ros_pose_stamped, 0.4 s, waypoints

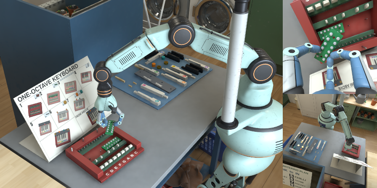R 274 574 79, -17 6 -98, 60 80 -5, 21, tips 0 -35 135, 4 7 132, -11 7 130. Base. Camera -810 1171 1140, 66 -47 -59, -58 -82 1
pose: {position: {x: 0.2742, y: 0.5745, z: 0.0789}, orientation: {x: -0.316, y: -0.945, z: -0.003, w: 0.089}}
gripper: {position: 0.0213}
thumb: {thumb_x: 0.0000, thumb_y: -0.0348, thumb_z: 0.1347}
index: {index_x: 0.0044, index_y: 0.0071, index_z: 0.1323}
middle: {middle_x: -0.0107, middle_y: 0.0069, middle_z: 0.1301}
base: {forward: 0.0000, left: 0.0000, turn_left: 0.000}

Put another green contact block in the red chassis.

pose: {position: {x: 0.2285, y: 0.6514, z: 0.0744}, orientation: {x: -0.555, y: -0.824, z: 0.025, w: 0.110}}
gripper: {position: 0.0065}
thumb: {thumb_x: 0.0000, thumb_y: -0.0258, thumb_z: 0.1307}
index: {index_x: 0.0042, index_y: 0.0002, index_z: 0.1301}
middle: {middle_x: -0.0116, middle_y: 0.0029, middle_z: 0.1299}
base: {forward: 0.0004, left: 0.0002, turn_left: 0.000}
